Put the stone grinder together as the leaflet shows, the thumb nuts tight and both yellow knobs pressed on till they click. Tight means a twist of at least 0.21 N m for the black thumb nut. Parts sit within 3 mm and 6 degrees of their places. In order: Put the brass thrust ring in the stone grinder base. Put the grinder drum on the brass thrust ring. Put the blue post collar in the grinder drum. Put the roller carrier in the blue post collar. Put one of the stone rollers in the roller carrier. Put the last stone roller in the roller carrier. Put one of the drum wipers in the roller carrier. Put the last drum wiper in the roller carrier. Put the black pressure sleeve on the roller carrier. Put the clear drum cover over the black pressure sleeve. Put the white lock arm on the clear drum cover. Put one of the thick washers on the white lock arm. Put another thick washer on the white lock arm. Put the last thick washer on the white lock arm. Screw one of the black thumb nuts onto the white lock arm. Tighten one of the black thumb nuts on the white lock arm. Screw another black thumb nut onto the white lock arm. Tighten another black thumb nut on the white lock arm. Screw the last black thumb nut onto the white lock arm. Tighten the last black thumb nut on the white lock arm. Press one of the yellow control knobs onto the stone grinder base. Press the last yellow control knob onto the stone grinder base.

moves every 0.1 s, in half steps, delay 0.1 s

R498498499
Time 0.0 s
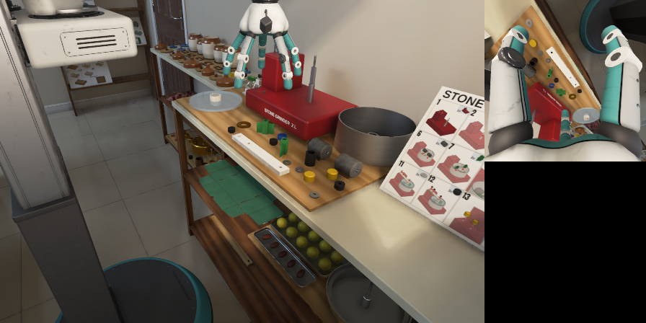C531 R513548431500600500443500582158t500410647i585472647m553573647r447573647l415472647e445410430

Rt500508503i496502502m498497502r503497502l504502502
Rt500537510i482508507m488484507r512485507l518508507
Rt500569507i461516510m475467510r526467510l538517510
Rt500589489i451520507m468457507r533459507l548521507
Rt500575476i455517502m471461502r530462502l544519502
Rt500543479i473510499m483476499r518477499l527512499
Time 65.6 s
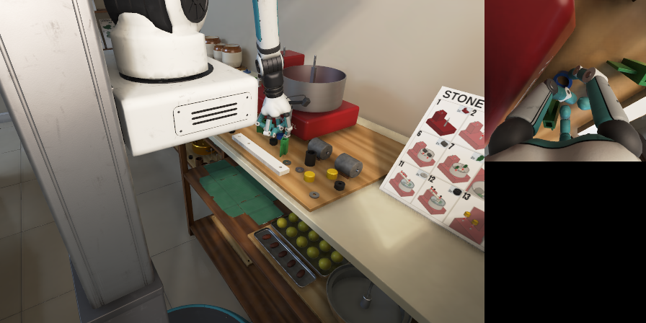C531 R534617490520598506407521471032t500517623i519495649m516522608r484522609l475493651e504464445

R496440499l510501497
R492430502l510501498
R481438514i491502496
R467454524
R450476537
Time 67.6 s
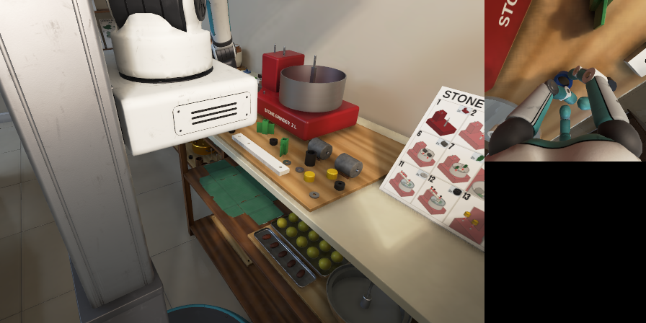C531 R497615519520598506407521470032t500518623i519495649m516522608r484522609l475495652e479471455

hold
hold
R499504498
R499510498
R499512498
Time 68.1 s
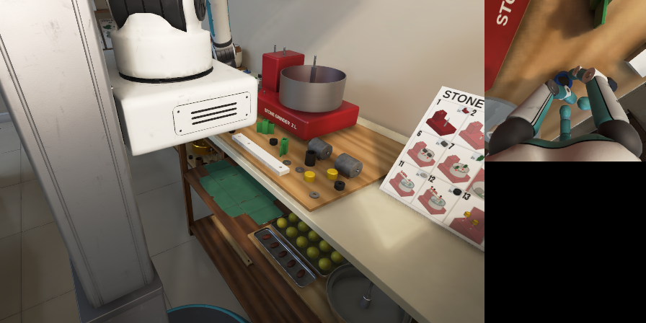C531 R497616519520598506407521470032t500518623i519495649m516522608r484522609l475495652e479472455

R501508498
R501508496
Rl508500498
hold
Ri489501495
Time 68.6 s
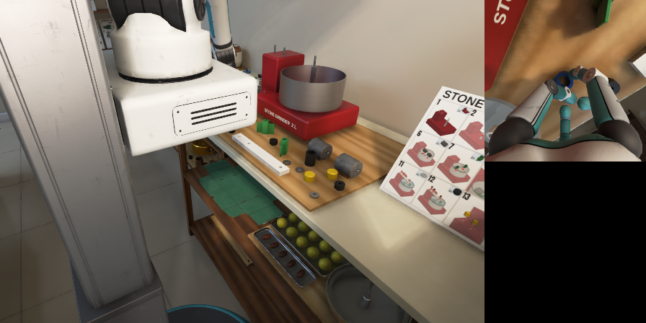C531 R497617519520598507407521470032t500518623i520496649m516522608r484522609l476496652e480473455

Rl507500498
Rt500501499
Rt500501498i507498500l492497500
Rt500501499i507497500l493496500
Ri507497499l494496500
Rt500500501i507497499l493495500
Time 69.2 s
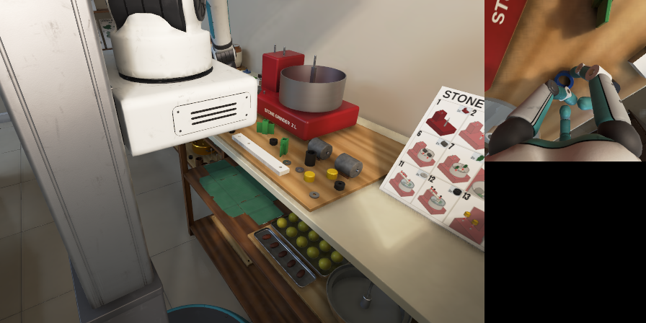C531 R497617519520598507407521470032t500519621i525494649m516522608r484522609l475495650e480473455

Rt500499501i508497500l490495501
Rt500499501i505498501l487493503
Rl487495504
Rt500500501i500500501l491498503
Rl495502502
Rl499505502
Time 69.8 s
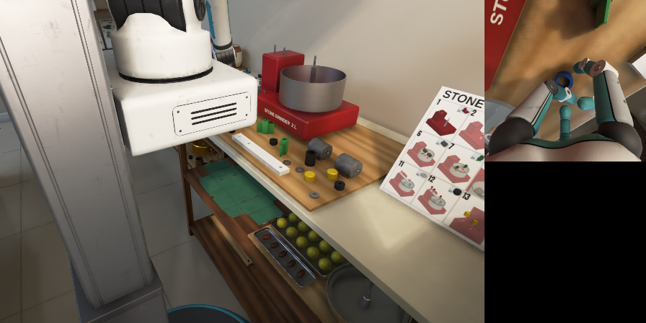C531 R497617519520598506407521470032t500518623i533491649m516522608r484522609l469490650e480473455

Rl502507501
Rl503509501
Rl500509501
R498502492l497509501
R497490490l494508500
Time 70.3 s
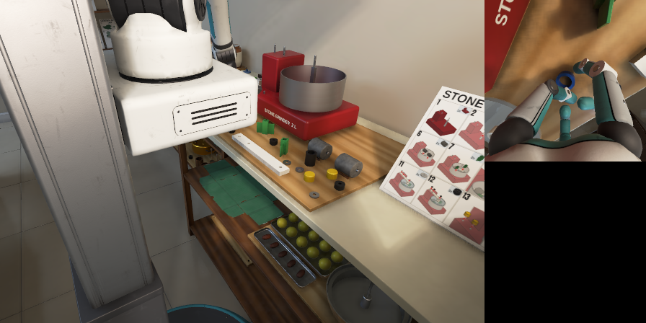C531 R498617520520598507407521471032t500518623i532491649m516522608r484522609l472493652e480473455

R500478492l492507499
R503472495i500500499l494498499
R507476494i501499499l495490499
R505484495i501499498l497489499
Rl499492498
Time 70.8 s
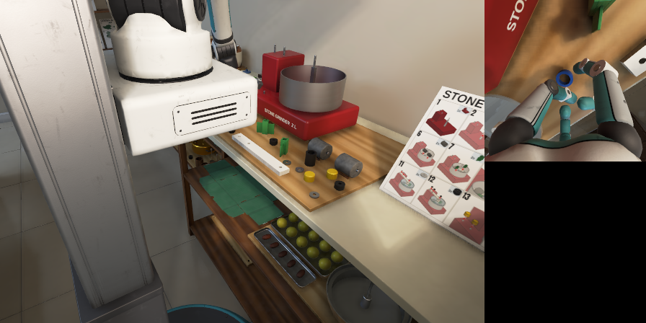C531 R498612518520598506407521470032t500518623i532491648m516522608r484522609l464494651e480469454

Rl501497498
Rl503499497
Rt500496509i495501490l508502488
Rt500482523i492502465l510503464
Ri495501467l506502467
Ri499500475l501500475
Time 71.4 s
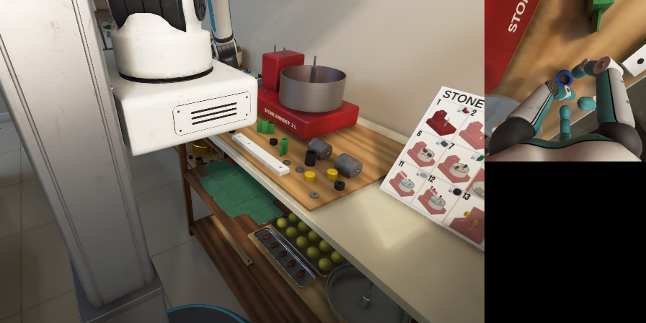C531 R498612518520598506407521470028t500512635i525492634m516522608r484522609l475492634e480468453

Ri503499491l497499490
Ri502499496
hold
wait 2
Rt500496501i494502502r504495502l506502502
Rt500487504
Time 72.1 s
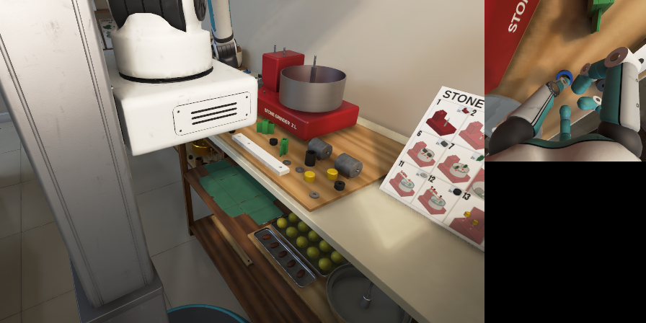C531 R498612518520598506407521470020t500500646i526491608m516522608r484522609l474492609e480468453

Rt500487504i494502502r504495502l504501503
Rt500486503i494502502r504495502l501500504
Rt500486503i494502502r504494502l499500505
Rt500486502i494502501r504494501l499500505
Rt500486501i494502501r503495502l499500505
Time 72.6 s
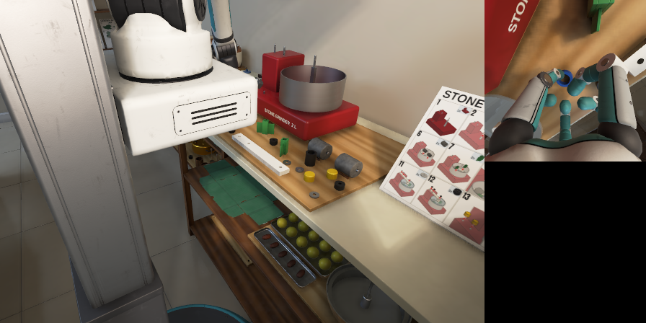C531 R498612518520598506407521470026t500481651i517494612m516522608r490514613l479493614e480468453

Rt500486501i496502502r502498503l498499505
Rt500486500i498501503r501499504l498499505
Rt500486499i500500504r500500505l498499505
Rt500487498i500500505r499501505l498499505
Rt500487498i501500505r499501505l498499505
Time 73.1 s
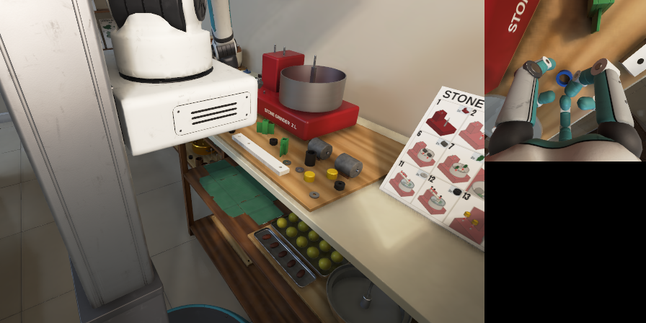C531 R498612518520598506407521470038t500459652i512496616m516522608r493510618l476492622e480468453

R499498498502502499500t500490497i501500505r499502505l498499505
R503492495508514498500t500496497i502499505r499502505l497499505
R507484494513526496500t500501498i502499505r499502505l497499504
R509476493519540495500t500505498i502499505r498502505l497499504
R510474491521550492500t500506497i502499505r498502505l497499504
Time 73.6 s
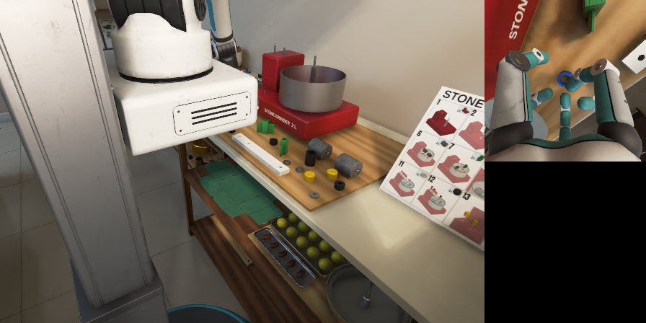C531 R499610518522597509405523481048t500447648i514496624m516522608r491512626l472491630e480467453

R510474491520550490500i502499505r498502505l497499504
R510476493520544488500t500500499i502499505r498502505l497499504
R507482494514534490500t500499501i502499505r498502504l496499504
R503488495509522493500i503499505r498503504l496499504
R503492497505512496500i503499504r498503504l496499504
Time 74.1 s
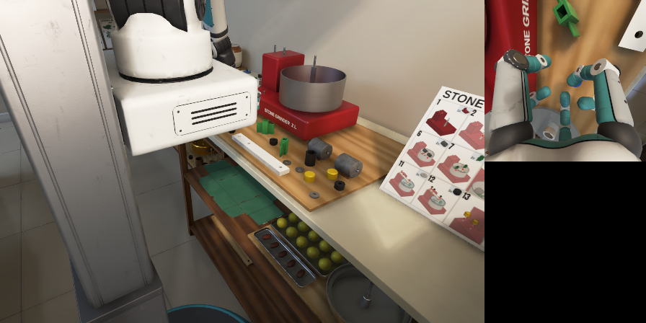C531 R502605517535593514408531524048t500451646i518494632m516522608r488516633l467489636e477462451

Ri504499504r498503504l496499504
Ri504499504r498502504l496499503
Ri504499504r498503504l496499503
Ri503499504r498503504l496499503
Ri503499504r498503504l496499503
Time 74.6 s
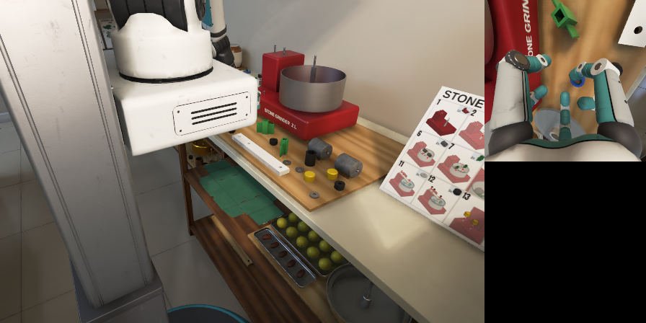C531 R503604517537592514410532530052t500451647i524492640m516522608r484521641l459487643e477462450

Ri503499504r498503504l495499503
Ri504499504r498503503l496499502
Ri505499503r498503503
Ri504499502
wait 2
R488514508i500500501
R478532517
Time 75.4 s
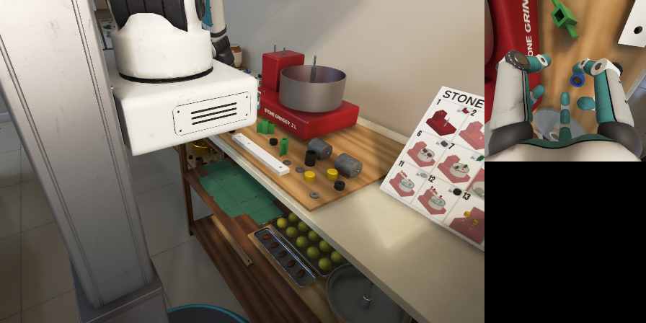C531 R502604517537592514410531530056t500451647i531490646m516522608r481526647l454485646e477462450

R481544514498500499500
R489546505
R496538499
R498524499
R499510498
